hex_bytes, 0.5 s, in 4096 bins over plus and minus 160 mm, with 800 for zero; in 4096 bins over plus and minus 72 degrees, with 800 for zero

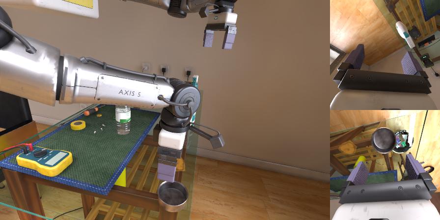R 37 288 354, -1 100 0, -23 0 -97, 94. L 197 6 691, -1 100 0, -46 0 89, 94. Base. Camera 421, 3 38 92, 100 -8 0

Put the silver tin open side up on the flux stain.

8E6818AC28008008000007FE8057FF80080AC32000800800800
